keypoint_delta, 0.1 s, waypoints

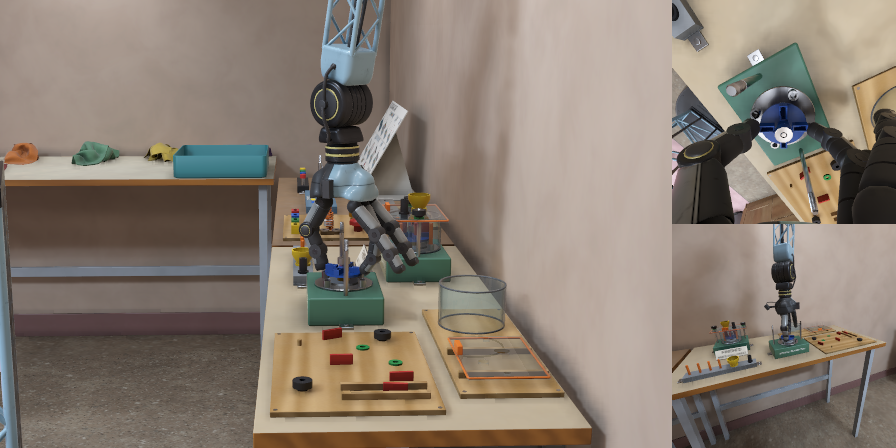R 15 398 1635, 2 100 -2, 89 -2 -45, 63, tips 0 -45 176, 30 117 163, 0 41 178, -30 117 163. Camera 484, 0 20 98, 100 0 0

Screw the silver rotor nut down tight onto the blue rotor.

R500500500512499491489500510t500507499i500494504m500491499r500494504
